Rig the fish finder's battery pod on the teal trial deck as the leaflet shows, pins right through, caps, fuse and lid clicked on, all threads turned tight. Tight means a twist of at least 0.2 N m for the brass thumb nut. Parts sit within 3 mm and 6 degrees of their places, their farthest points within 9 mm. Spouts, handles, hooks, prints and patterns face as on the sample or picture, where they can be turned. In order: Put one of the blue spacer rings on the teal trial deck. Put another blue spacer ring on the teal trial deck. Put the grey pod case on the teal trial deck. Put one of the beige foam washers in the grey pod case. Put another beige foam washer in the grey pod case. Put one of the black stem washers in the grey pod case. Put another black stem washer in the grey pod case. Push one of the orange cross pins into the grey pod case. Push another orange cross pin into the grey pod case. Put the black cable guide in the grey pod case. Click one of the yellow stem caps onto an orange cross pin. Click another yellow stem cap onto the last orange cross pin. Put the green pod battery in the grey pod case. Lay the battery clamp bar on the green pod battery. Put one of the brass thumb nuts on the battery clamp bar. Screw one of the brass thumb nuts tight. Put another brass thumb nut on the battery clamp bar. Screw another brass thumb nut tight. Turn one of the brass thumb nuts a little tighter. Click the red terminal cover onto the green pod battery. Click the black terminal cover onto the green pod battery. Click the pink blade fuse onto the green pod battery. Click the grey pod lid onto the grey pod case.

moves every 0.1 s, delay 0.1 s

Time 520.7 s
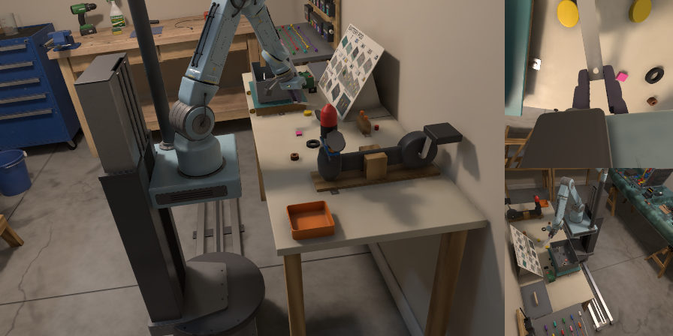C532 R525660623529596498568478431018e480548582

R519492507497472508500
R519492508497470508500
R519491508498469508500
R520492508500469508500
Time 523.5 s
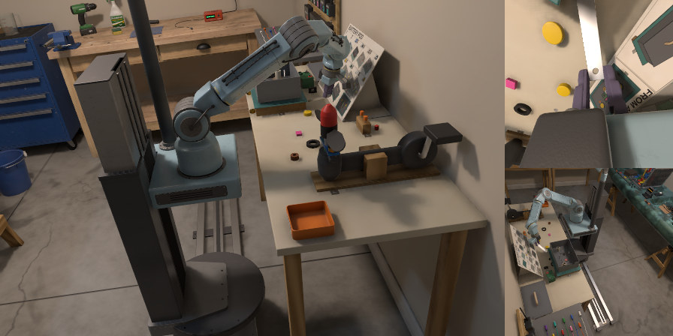C532 R555665636482597518571500571018e525584563

R492516519506502506500
R489515521506500506500
R486514522506498506500
R483512522506497506500
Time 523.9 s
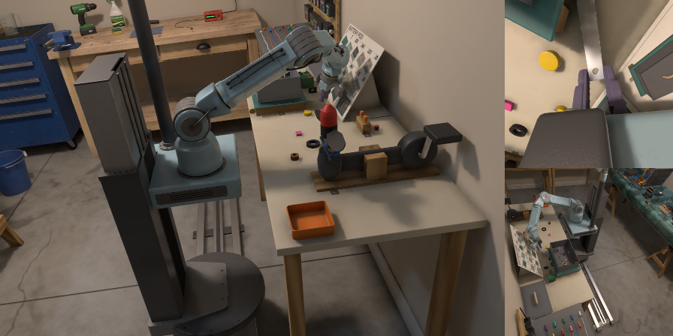C532 R551672644474593526572500570018e528592565

R482509520506496506500
R484506518504496504500
R486503517502496502500
R488502516501498501500
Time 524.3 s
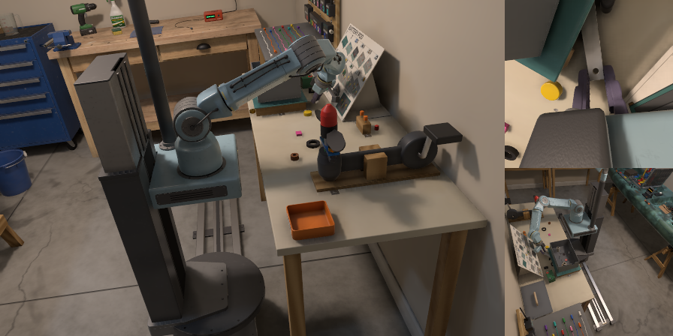C532 R544676653465588532568500573018e530599569

R490502514501500501500
R494501515501504501500
R498500516500508500500
R500499514500513500500e498498504
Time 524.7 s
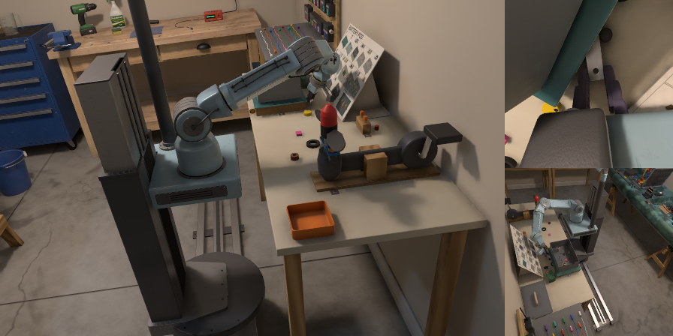C532 R539677660464587533568500573018e530601574

R500499511500517500500e498494500
R501500508500518500500
R501500507500517500500
R501500506500515500500
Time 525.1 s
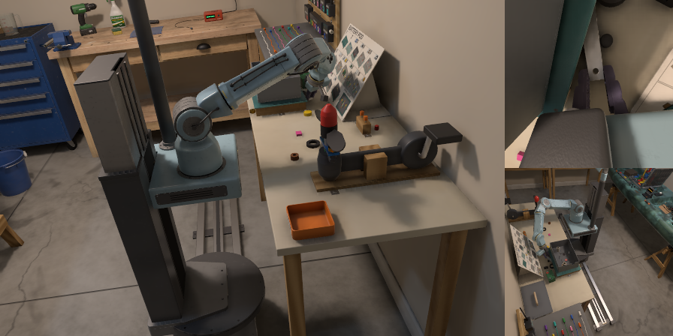C532 R540677665473588540583500556018e528598575

R501499504500511500500
R500500503500506500500
hold
hold
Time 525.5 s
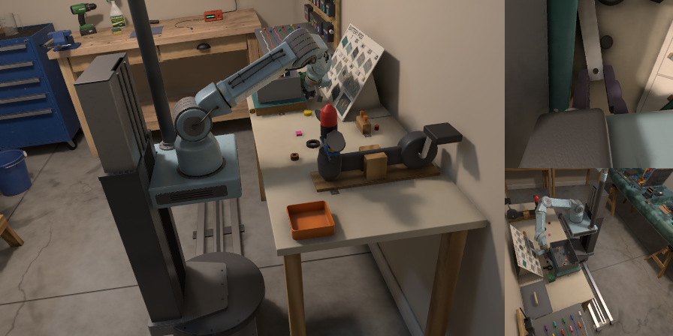C532 R540677667480588544591501540018e527595576

hold
R500493499
R501488497500501499500
R504487494500507499500
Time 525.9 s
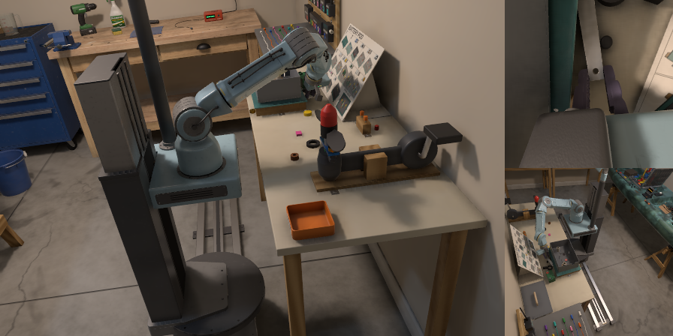C532 R540674667481588544592500540018e526593575

R507489493499513500500
R507484491499513500500
R505478489499510500500
R503470491499506500500
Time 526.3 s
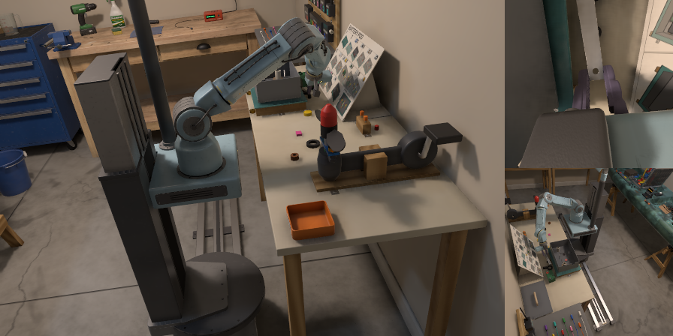C532 R543668664489588546597500525018e523586573

R501464495500503500500
R498457498500502500500
R496453499500502500500
R485455499500507500500
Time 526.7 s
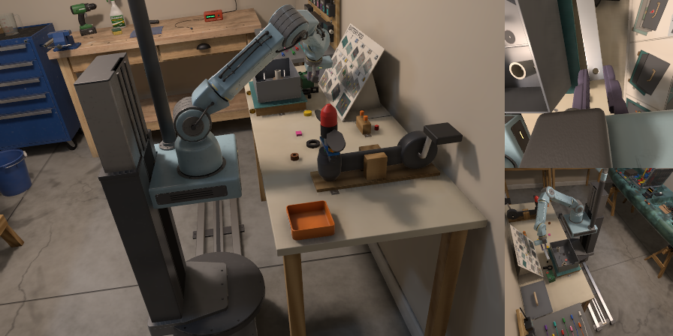C532 R543651661491588546598500519018e518576570

R472463498500513500500
R460474498500519500500
R454486497500523500500
R452494497500523500500
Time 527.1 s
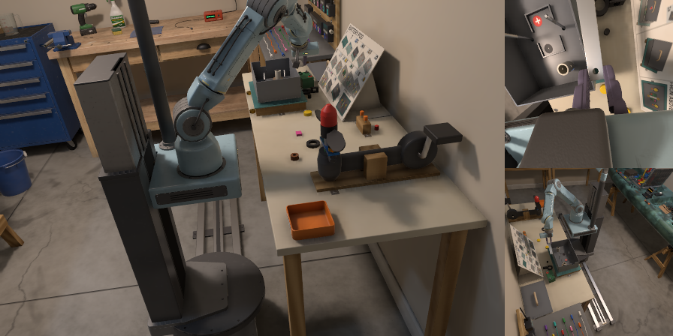C532 R529637661502588547600500496018e504559568

R453497496501522500500
R456499496501522500500
R460498496500520500500e451481512
R463498497500518500500e459487508
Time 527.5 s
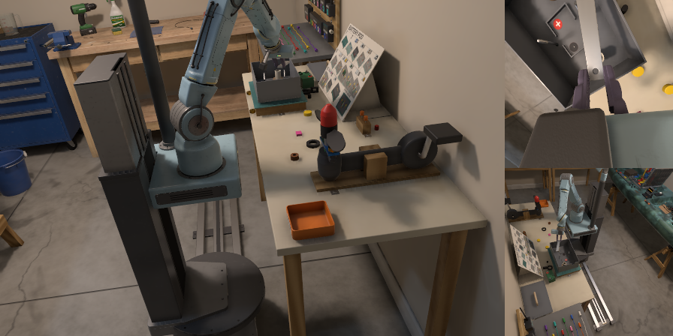C532 R509635659518588545593500463018e478544574

R464499497500518500500e462490507
R463499497500518500500e465492506
R464499497500518500500e469493505
R464499496501518500500e471495505
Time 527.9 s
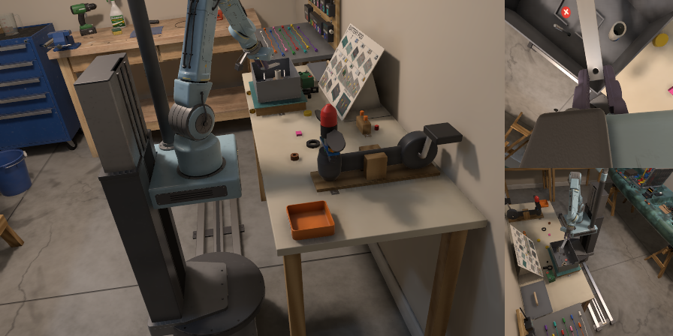C532 R493635658529588538580499440018e461539577

R462499496501519499500e473496504
R459499496500521500500
R453499496500523500500
R451501495500523500500
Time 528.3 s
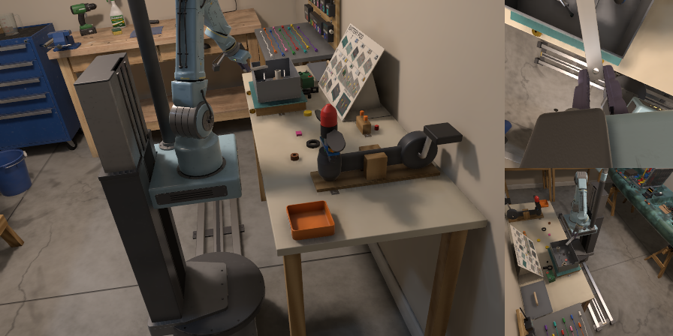C532 R475634657540587528558499419018e449537579

R452505495500523500500
R463518496500519500500
R473533497500515500500
R485545498500509500500
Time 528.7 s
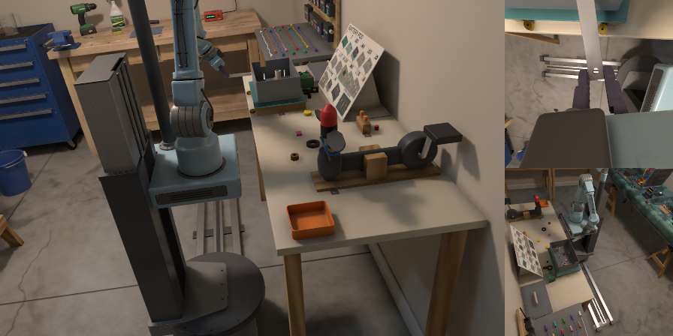C532 R457640655548587515530499405018e441539586

R494550499500504500500
R498550500
R500547500
R500539500
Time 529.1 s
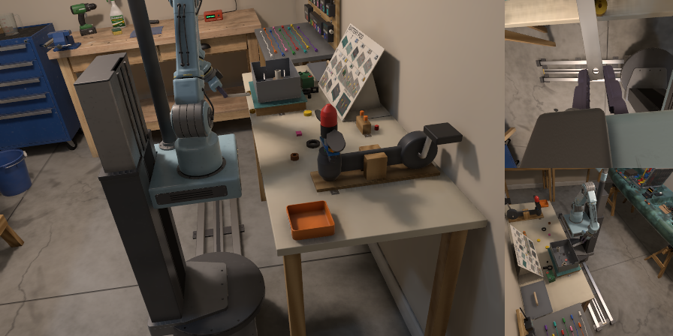C532 R454661654549586512524499403018e439548602

R500527500
R500515499
R500505500
hold
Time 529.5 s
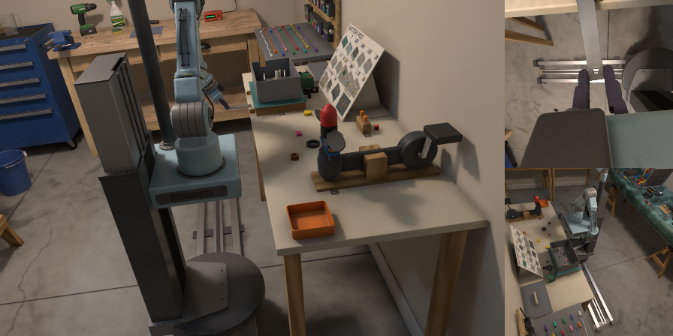C532 R454672654549587512525499403018e438554611

hold
R508501502
R517502504
R525503507
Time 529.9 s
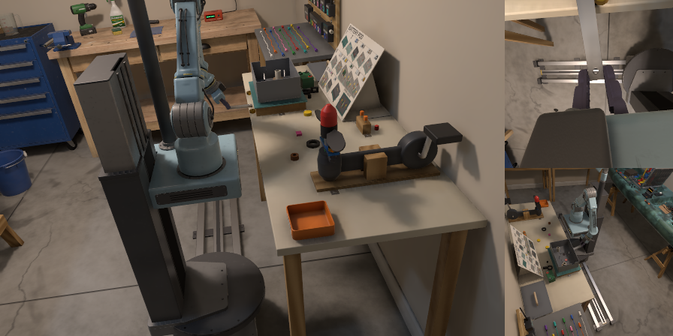C532 R457672655549587512525499403018e438555612

R528503508
R529502507500501501500
R526501506
R523500506500500501500
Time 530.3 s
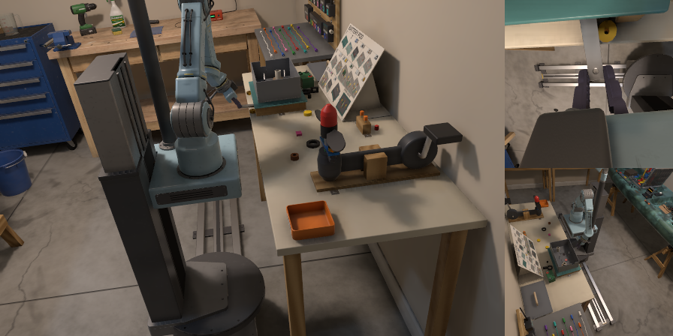C532 R469673658548587511524499403018e445556613

R520499506500500502500
R516499504500500502500
R511500503500500502500
R506500502499500503500
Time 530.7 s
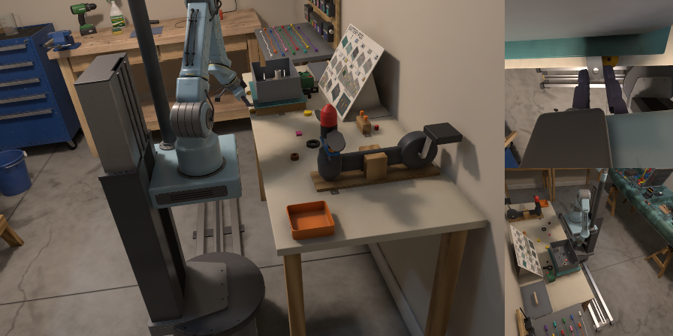C532 R477673660546588511524500403018e451557613

R503500501499500504500
R501500500499500505500
R500499500499500505500
hold
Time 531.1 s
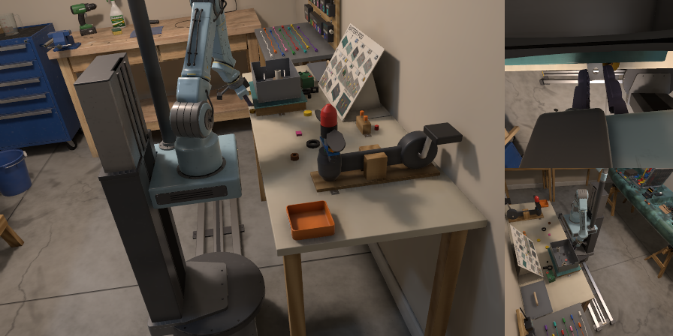C532 R478673660540591510524500403018e455557612

hold
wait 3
R501501500
hold
R500501500
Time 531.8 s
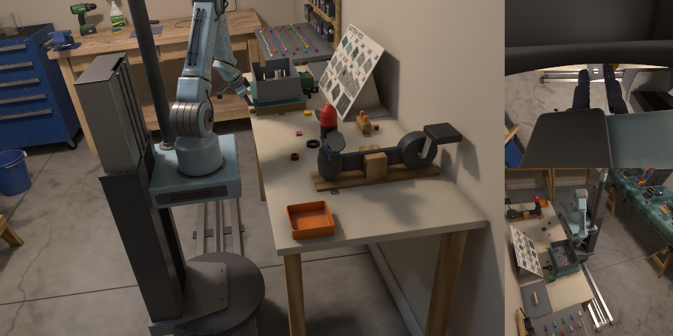C532 R478673660539592510524500403018e456557611

hold
hold
R498501500499493501500
R496500500499486502500
R496500500499484502500
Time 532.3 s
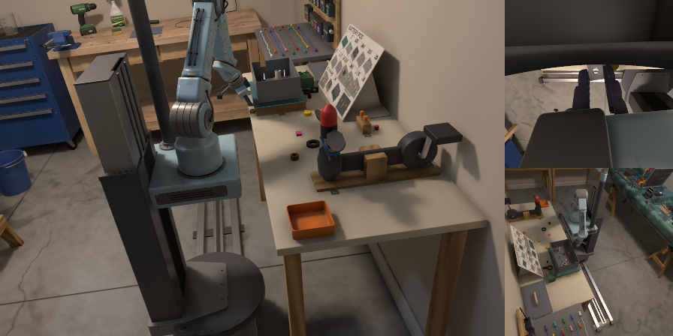C532 R478673660538592510528499404018e456557611

R496500500499484501500
R495499500500484501500
R495499499500485501500
R495499499499485502500
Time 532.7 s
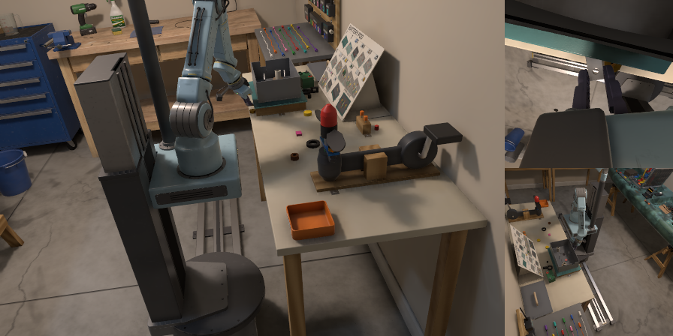C532 R476673660533593519550500414018e458555609

R492498502498485502500
R487497506498489502500
R481497511498494503500
R479497513497498503500
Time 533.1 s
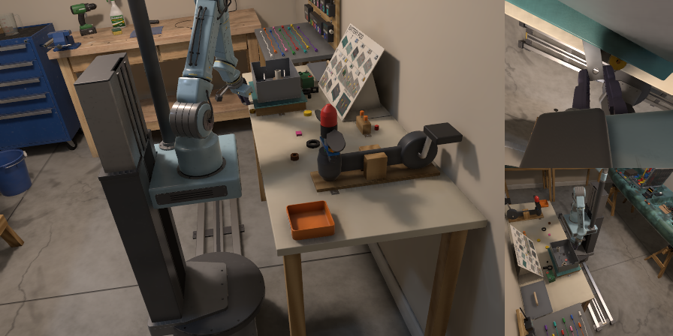C532 R472672661526594523567500426018e460554607

R480497513497500503500
R482498511498500503500
R486499508
R492499504
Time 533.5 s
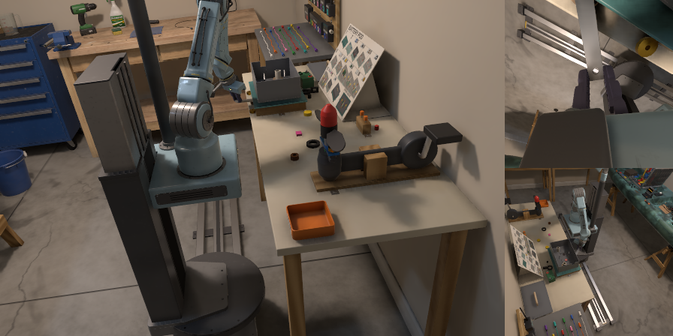C532 R463671667521596519568500427018e461556609

hold
hold
hold
R498500503
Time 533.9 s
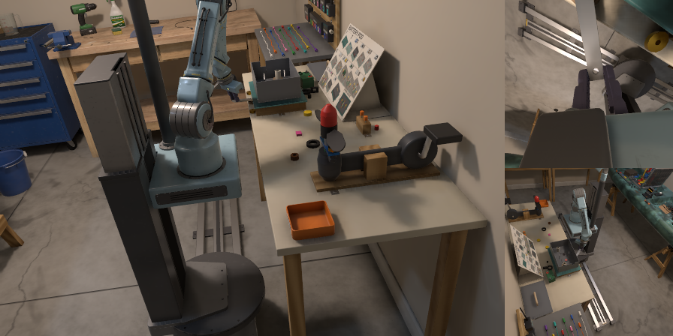C532 R461671668520596519569500427018e460556610

R495500505
R494501506
R494501505
hold
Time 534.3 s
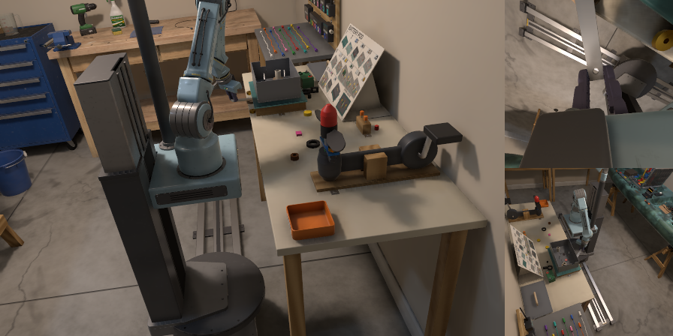C532 R459671670521596519568500427018e460557611

hold
hold
R499494499
R497489497
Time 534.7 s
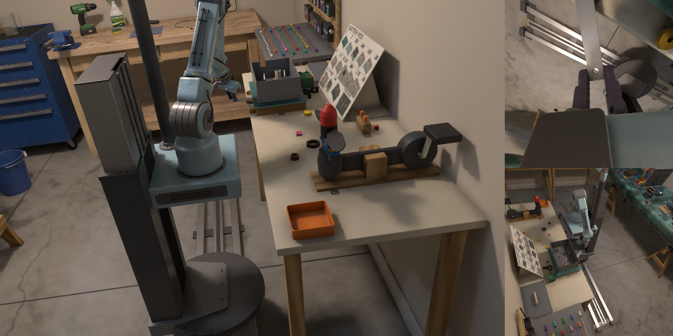C532 R459671670521596519568500427018e459557611

R492487492
R487488486500501499500
R490490476500505498500
R498493466500510497500
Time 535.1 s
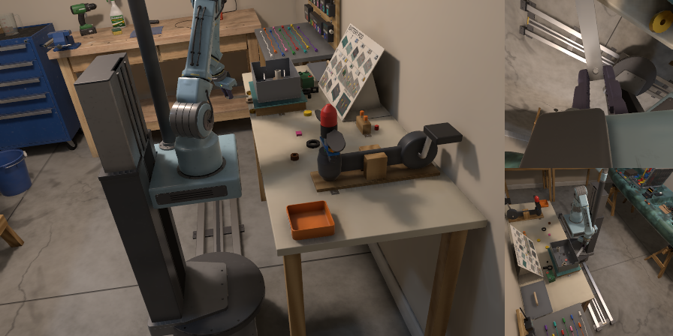C532 R454665666522596519567500426018e457553607

R503493457501514497500
R504492451501516496500
R506492448501518495500
R510494450501519495500
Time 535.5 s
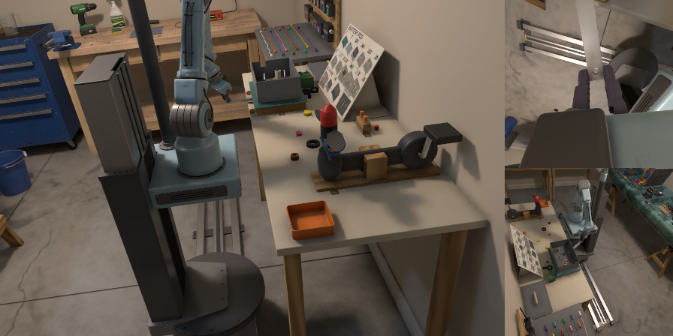C532 R456662643532594514546497411018e447544594

R521496454501521494500
R532499462501522494500
R541503476501522494500
R548506488501521494500
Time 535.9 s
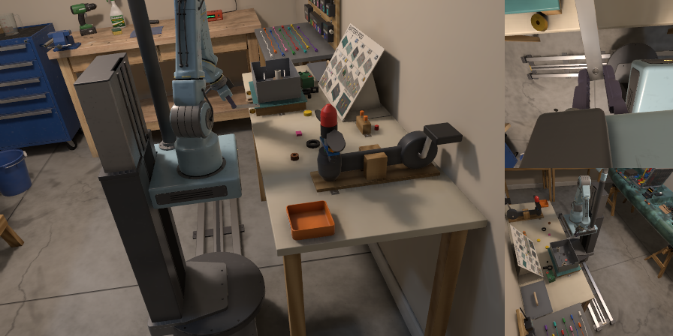C532 R466661627542591505519497402018e445541589

R552508497501519495500
R550510502501517495500
R543518504501517495500
R533524504501516495500
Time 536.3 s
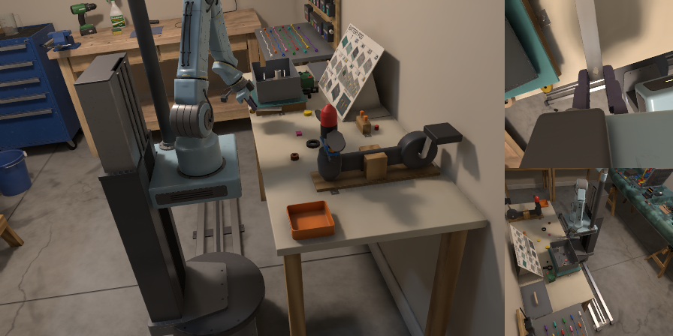C532 R487665626548587493490498400018e452545595

R521523503500512496500e515521526
R510518502500507498500
R503510501501503499500
hold
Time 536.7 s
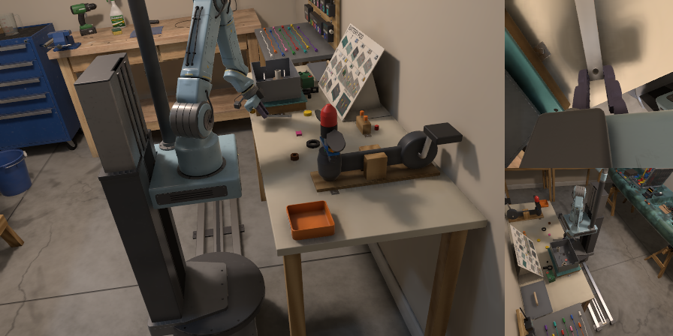C532 R496674627550585486475499403018e459553606

R499500500500500500500
hold
R500501500
R500506500
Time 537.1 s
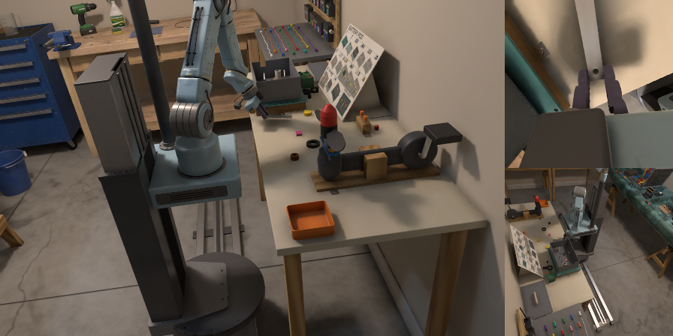C532 R495674627551585486475499403018e459554607

R500511500
R500512500
R499510499
hold
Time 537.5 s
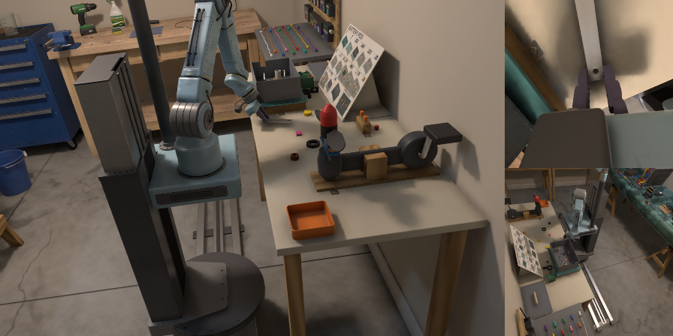C532 R495679627551585486474499403018e459557610

hold
R500500500
hold
R500500500500501500510
R500500500500501500508
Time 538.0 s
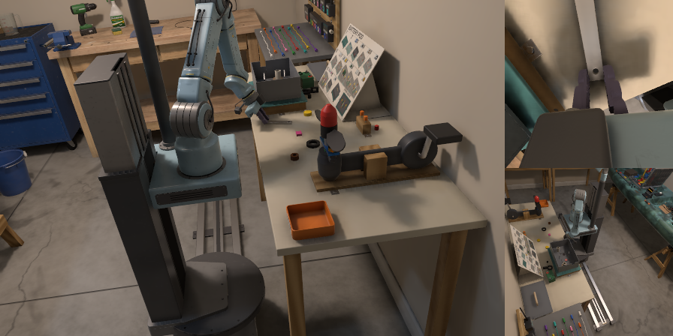C532 R495680627551585486475499403018e459558611

hold
hold
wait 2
R500500501
R500498502
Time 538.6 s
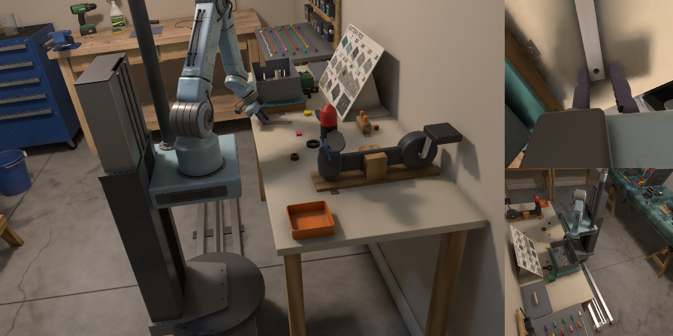C532 R495680627550585485474499404026e460558611

R500491502
R498483501500499500530
R488482500500498500500
R476485500500497501500
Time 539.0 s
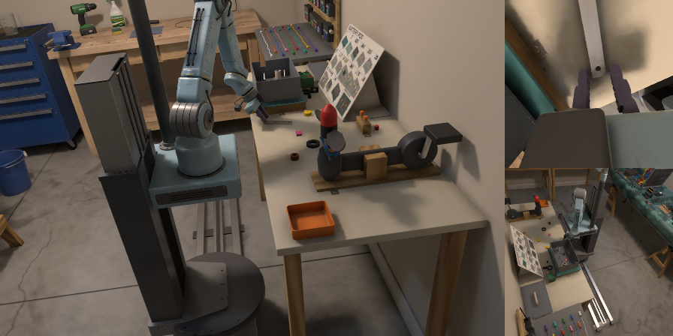C532 R494675627551585486475499403032e458554607

R463486501500496502500
R455487504500495503500
R455489514500495504500
R462491527500494504500
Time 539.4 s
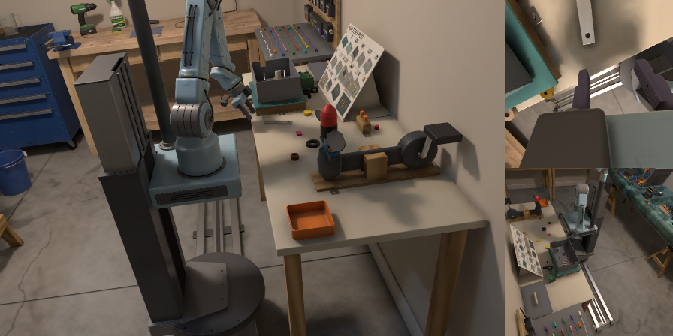C532 R480669628549586489480499402056e452549603

R475495540501494504500
R486499548501494504500
R493502553500494504500
R495502554500494504500
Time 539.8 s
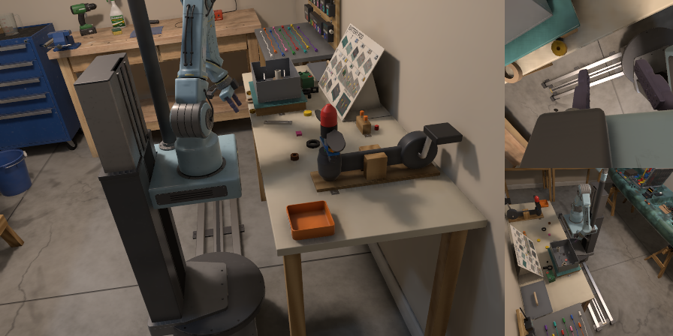C532 R468667645545589494489499401056e449551606

R497502554501495503500
R497502554501495503500
R498502554500494503500
R501503551500494503500
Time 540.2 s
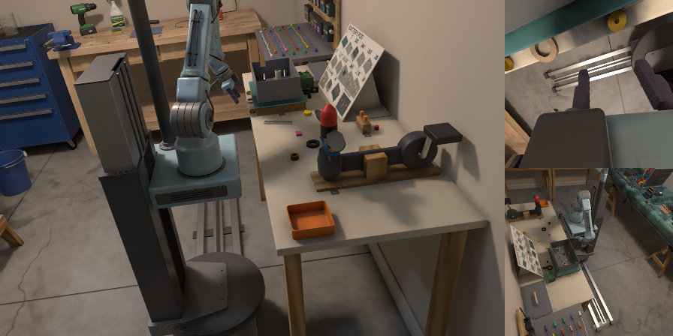C532 R467668669540591498497499400056e452560616

R510507543501494503500
R520511534501495503500
R523512521501496503500
R518509510501497502500
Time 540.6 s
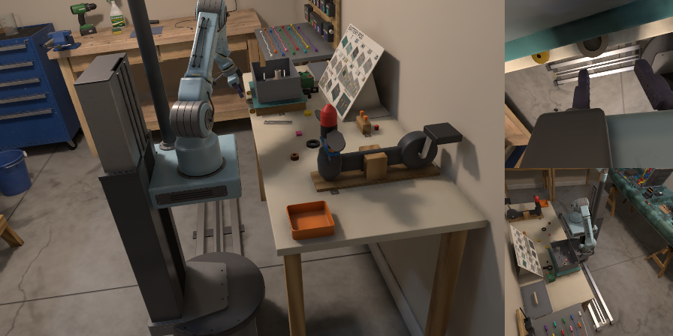C532 R472671689535594501507499400056e459573625

R510504503
hold
hold
R500500500
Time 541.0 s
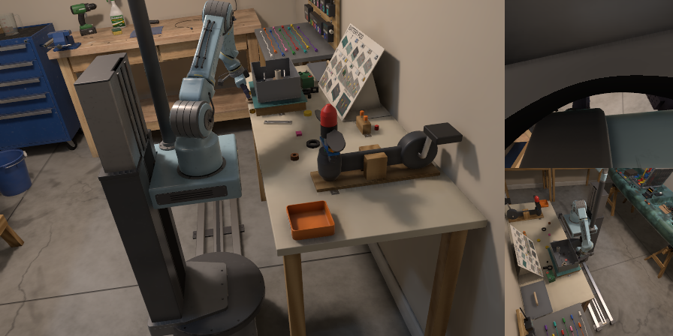C532 R476673691534594503509500400056e461574626

R500501500
R502508500
R504515500
R506517501
R505513501e506509504
